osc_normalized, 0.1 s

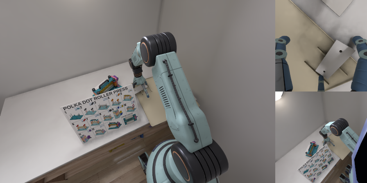R 482 -73 30, -29 -6 -95, 95 10 -30, 142, tips 0 -93 140, 80 46 140, -80 46 140. Base. Head -26 54. Camera 37 178 732, 52 -25 -81, -44 -90 0

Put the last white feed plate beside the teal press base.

[-0.001, -0.014, 0.000, 0.013, 0.001, 0.019, -1.00, 0.000, 0.000, 0.000, 0.000, 0.000, 0.000, 0.000, 0.000, 0.000, 0.000, 0.000, 0.000, 0.000, 0.000]
